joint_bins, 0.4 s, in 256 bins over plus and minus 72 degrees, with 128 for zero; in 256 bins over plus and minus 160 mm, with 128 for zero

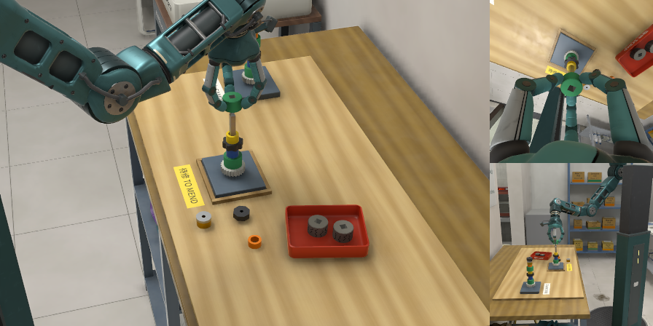R joints -82 35 75 35 -88 124, 88 519 199, 0 0 -100, 81 -59 0, 31, tips 0 -23 153, 21 12 153, -21 12 153. Torso joints 822. Base. Camera 878 -333 962, -52 59 -62, 75 67 0

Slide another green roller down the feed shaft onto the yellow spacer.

128 126 118 129 137 121 28 128 128 128 128 128 128 128 128 128 128 128 128 128
